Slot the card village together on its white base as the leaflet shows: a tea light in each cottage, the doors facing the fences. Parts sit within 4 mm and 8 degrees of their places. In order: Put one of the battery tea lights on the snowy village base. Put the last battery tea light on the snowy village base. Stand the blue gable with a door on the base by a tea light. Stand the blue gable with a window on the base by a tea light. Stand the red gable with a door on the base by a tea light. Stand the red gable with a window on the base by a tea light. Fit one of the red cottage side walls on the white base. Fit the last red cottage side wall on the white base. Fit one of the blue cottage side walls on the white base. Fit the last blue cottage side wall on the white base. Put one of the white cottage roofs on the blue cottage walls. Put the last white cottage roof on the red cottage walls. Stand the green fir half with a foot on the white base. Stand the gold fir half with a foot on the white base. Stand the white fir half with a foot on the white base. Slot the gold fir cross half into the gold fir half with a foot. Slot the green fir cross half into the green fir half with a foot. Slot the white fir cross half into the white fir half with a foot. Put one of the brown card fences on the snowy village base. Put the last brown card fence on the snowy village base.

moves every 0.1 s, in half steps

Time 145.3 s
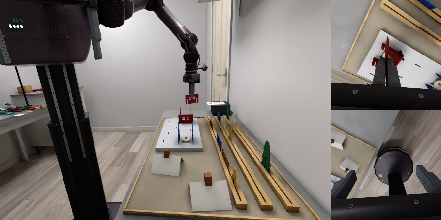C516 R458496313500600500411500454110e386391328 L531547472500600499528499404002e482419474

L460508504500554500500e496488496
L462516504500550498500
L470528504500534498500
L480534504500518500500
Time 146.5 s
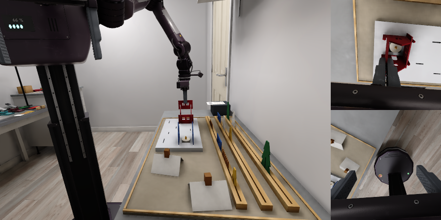C516 R458496313500600500411500454110e386391328 L523556472500600499489499401002e484420473

L498514502
L498516502502500500500
L498518500
L496518500
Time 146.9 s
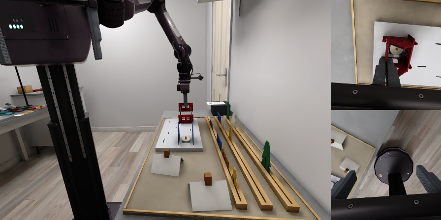C516 R458496313500600500411500454110e386391328 L523560472500600500489500401002e487423473

L496518502
L498518502
L498518502
L498520500
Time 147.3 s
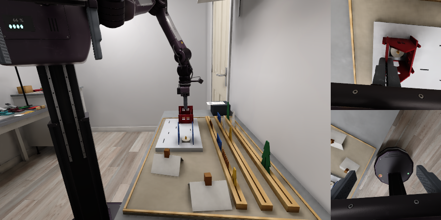C516 R458496313500600500411500454110e386391328 L523564472500600500489500401002e489426473

L498520500
L498518500
L496518500e506520502
L498518500
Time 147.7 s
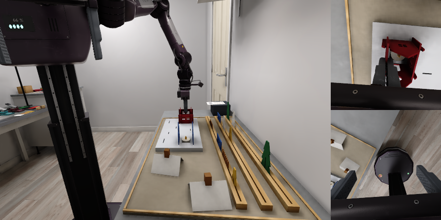C516 R458496313500600500411500454110e386391328 L523569472500600500489500401002e491430473

L498514502
L496510500
L496508500
L498506500
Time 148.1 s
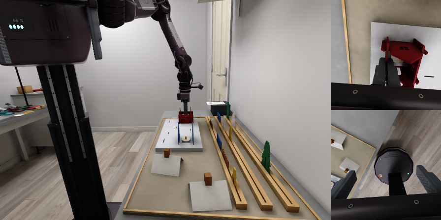C516 R458496313500600500411500454110e386391328 L523572472500600500489500401002e493432472

hold
hold
hold
L498498502500500500510
L498498502500500500508
